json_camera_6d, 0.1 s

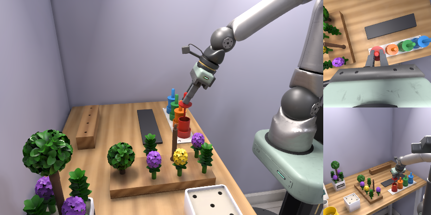R 85 -30 788, -47 80 38, 0 -43 90, 14. Base. Camera 462, 1 -90 -43
{"arm": {"position": [0.085, -0.030, 0.788], "rotation": [-0.883, -0.425, -0.201, -0.001, -0.426, 0.905], "gripper": 0.014}, "base": [0.000, 0.000, 0.000]}

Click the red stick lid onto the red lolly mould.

{"arm": {"position": [0.085, -0.023, 0.792], "rotation": [-0.883, -0.425, -0.201, -0.001, -0.426, 0.905], "gripper": 0.000}, "base": [0.000, 0.000, 0.000]}
